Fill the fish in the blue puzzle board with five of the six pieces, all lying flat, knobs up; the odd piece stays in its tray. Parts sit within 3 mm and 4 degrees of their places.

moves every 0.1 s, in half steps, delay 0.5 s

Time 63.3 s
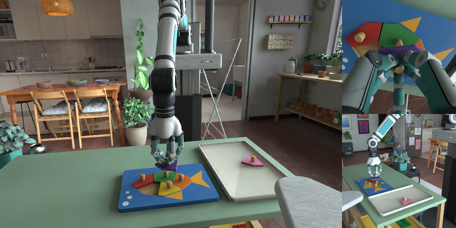C516 R495585396501600501586500450011t500487646i513496646m508511646r492511646l487496646e506456473

R489528493
R496520498
R500514500
hold
R500500502
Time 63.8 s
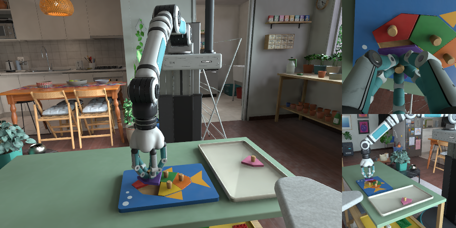C516 R485592387500600501588500452011t500487646i513496646m508511646r492511646l487496646e501472471

hold
hold
hold
hold
hold
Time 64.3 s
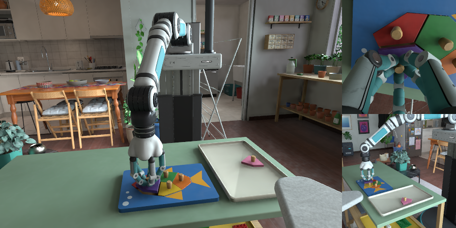C516 R484595387500600500588500452011t500487646i513496646m508511646r492511646l487496646e501476471

hold
R500498502
R500500502
R500502504
R500504504
R500506502
R500506502
R500508502
R500508502
hold
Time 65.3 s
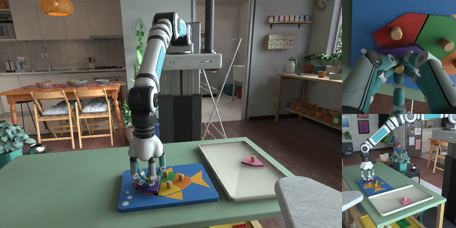C516 R485596387500600500588500452011t500487646i513496646m508511646r492511646l487496646e501477471

hold
R498496502i490504494m492490492r506491494
hold
Rt500506497i493503496m494492495r505493496l508503496
R500500502t500502499i497501499m498497499r502498499l503501499
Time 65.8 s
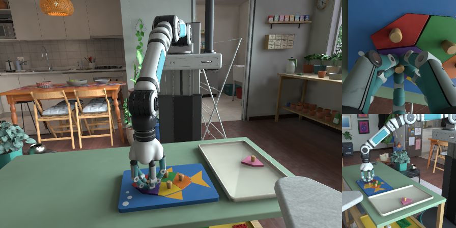C516 R485598387500600500588500452011t500487646i513496646m508511646r492511646l487496646e501479471

R500502502t500499500i500499500m501500500r500501500l499500500
R500502502i501500500
Rt500499499i501500499m500500499r500500499
Rm500501499r500501499l499500499
Rt500497500i503499500m502503500r498502500l497499500
Rt500493500i507498500m505507500r495506500l492497500
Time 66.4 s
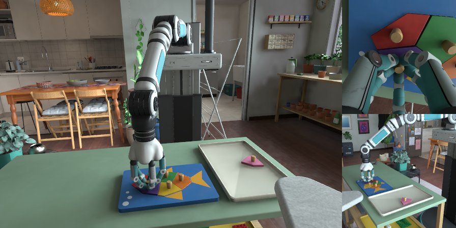C516 R485598387500600500588500452013t500486646i513495646m508512646r491512647l486496647e501480471

R500496504t500490501i510497501m507509501r494508501l490497501
R500482504t500489501i512496501m507509501r493510501l489496501
R500464502t500492501
R500446504
R501436512m501502500r499502500
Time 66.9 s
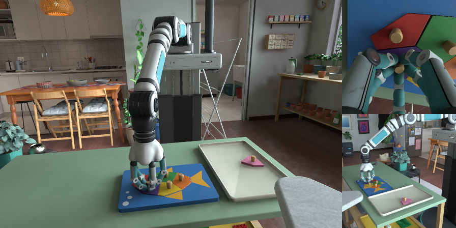C516 R485599387500600500588500452020t500482646i517494646m511515646r489514646l483495646e501480471

R503424526
R507418540
R510424551
R511438557
R509458547
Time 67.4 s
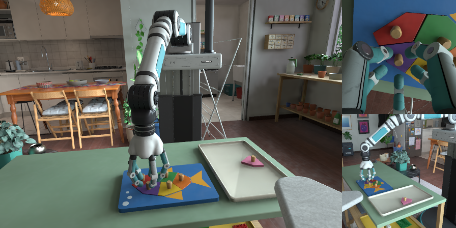C516 R485591388500600500588500452043t500471647i528491647m517523647r482524647l472491647e501469472

R506474532
R502488518
hold
hold
hold
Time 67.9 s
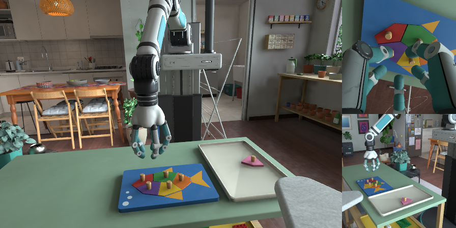C516 R487572400500600499588500452044t500470647i529490647m517524647r482524647l472491647e502444478

hold
hold
hold
hold
hold
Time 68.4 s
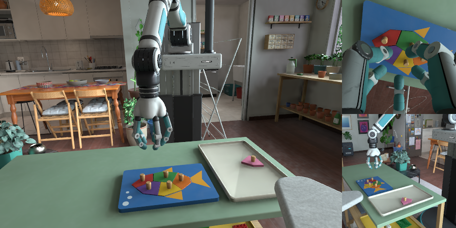C516 R487570402500600500588500452044t500470647i529490647m517524647r482524647l472491647e502442479

hold
hold
hold
hold
hold
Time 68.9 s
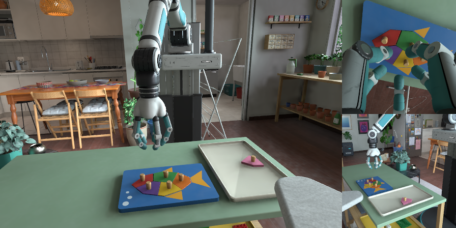C516 R487570402500600500588500452044t500470647i529490647m517524647r482524647l472491647e502442479

hold
hold
hold
hold
hold
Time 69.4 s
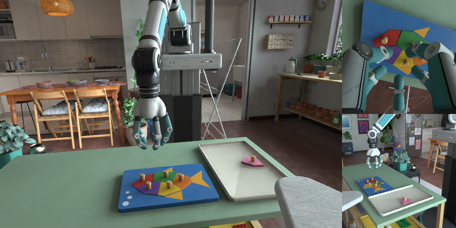C516 R487570402500600500588500452044t500470647i529490647m517524647r482524647l472491647e502442479

done
